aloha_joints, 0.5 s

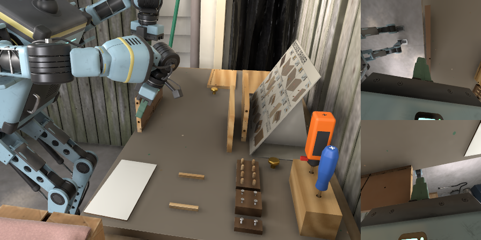R joints 131 31 -104 81 119 -99 -132, 511 -187 113, -42 1 -91, 1 -100 -2, 0. L joints 148 15 -99 88 121 -91 -37, 477 27 238, -10 0 -100, 95 -30 -9, 0. Torso joints 341. Base. Camera 804 -1036 551, -16 87 -46, 98 18 0
[2.585, 0.258, -1.726, 1.537, 2.109, -1.594, -0.640, 0.00, 2.292, 0.538, -1.816, 1.409, 2.071, -1.721, -2.311, 0.00, 0.341, 0.000, 0.000, 0.000]

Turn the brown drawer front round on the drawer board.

[2.567, 0.187, -1.833, 1.554, 2.021, -1.415, -0.289, 0.00, 2.290, 0.538, -1.816, 1.409, 2.071, -1.720, -2.312, 0.00, 0.342, 0.000, 0.000, 0.000]
